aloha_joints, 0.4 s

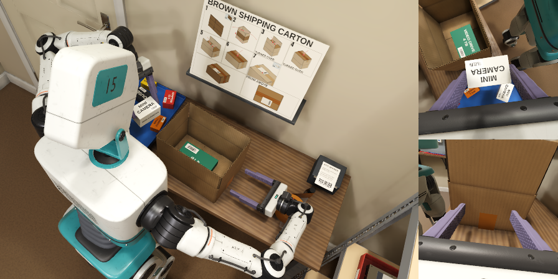R joints 37 58 -56 64 -32 87 -112, 424 -256 91, -7 97 -24, 100 7 0, 100. L joints 89 54 -58 123 -63 97 -23, 327 140 313, -6 -35 -93, -99 15 0, 90. Torso joints 386. Base. Camera -166 -428 1293, 46 27 -84, 62 -78 9
[1.557, 0.940, -1.019, 2.150, -1.100, 1.687, -0.398, 0.70, 0.647, 1.013, -0.971, 1.124, -0.559, 1.515, -1.955, 0.78, 0.386, 0.000, 0.000, 0.000]

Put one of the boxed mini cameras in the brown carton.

[1.669, 0.503, -1.156, 1.921, -1.271, 1.591, -0.115, 0.62, 0.646, 1.010, -0.971, 1.119, -0.559, 1.517, -1.958, 0.78, 0.386, 0.000, 0.000, 0.000]
